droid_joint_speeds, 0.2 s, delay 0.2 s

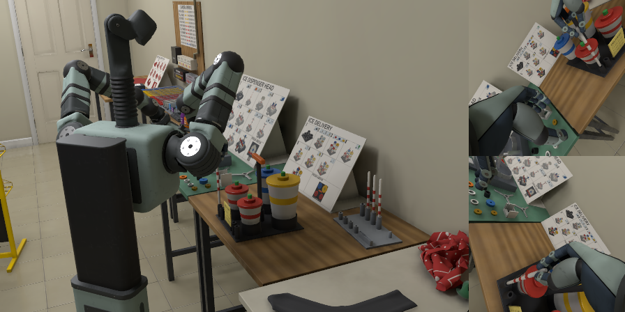R joints 137 5 57 119 65 1 37, 461 -57 227, 0 5 -100, 94 -34 -2, 3, tips 13 30 105, 20 45 106, 6 45 105, -8 34 54. L joints 139 31 28 105 12 -16 -62, 534 142 228, 2 1 -100, -64 77 -1, 54, tips 13 -6 104, 18 -72 106, 3 -73 105, -10 -73 102. Torso joints 751. Base. Camera -1095 -905 813, 85 42 -31, 43 -90 -5

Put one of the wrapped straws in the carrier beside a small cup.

[-0.07, -0.03, -0.04, 0.01, -0.02, 0.08, 0.03, 0.99, 0.000, 0.000, 0.000, 0.000, 0.000, 0.000, 0.000, 0.000, 0.000, 0.000, 0.000, 0.000, 0.00, 0.00, 0.00, 0.00, 0.00, 0.00, 0.00, 0.33, 0.000, 0.000, 0.000, 0.000, 0.000, 0.000, 0.000, 0.000, 0.000, 0.000, 0.000, 0.000, 0.000, 0.000, 0.000, 0.00]
